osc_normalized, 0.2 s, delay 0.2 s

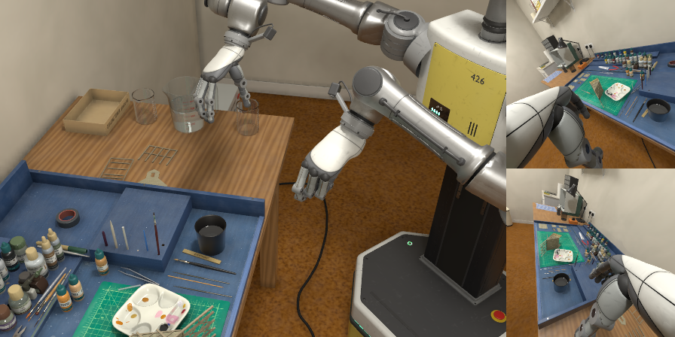R 612 -274 279, -1 27 -96, 100 0 -1, 92, tips 10 -3 135, 25 106 136, 6 106 135, -11 107 131. L 622 61 266, 7 -16 -98, -97 -25 -3, 36, tips 12 -11 130, 17 -81 124, 6 -47 80, -11 -43 71. Camera 1162 696 976, -42 -66 -62, -84 55 -2

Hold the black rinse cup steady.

[0.146, 0.071, -0.159, 0.142, 0.010, -0.006, -0.65, 0.001, -0.112, -0.011, 0.005, 0.059, -0.009, 0.000, 0.035, 0.000, 0.000, 0.000, 0.000, 0.153, -0.139, -0.185, -0.091, -0.028, 0.114, 0.58, -0.009, -0.006, 0.026, 0.007, 0.042, -0.014, 0.000, 0.000, -0.006, 0.000, 0.000, -0.010]
